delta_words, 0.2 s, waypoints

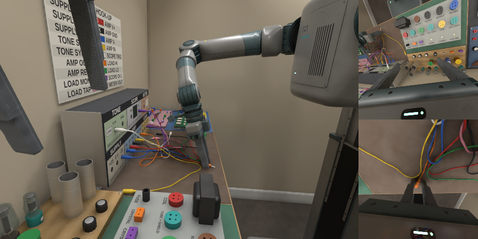R 112 352 649, 29 95 -9, 29 0 96, 26. L -135 53 237, 0 94 33, -16 33 -93, 128. Base. Camera 367, 1 28 96, 100 -3 0

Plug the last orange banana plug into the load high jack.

R right 0 close 26 L right 0 B500500500
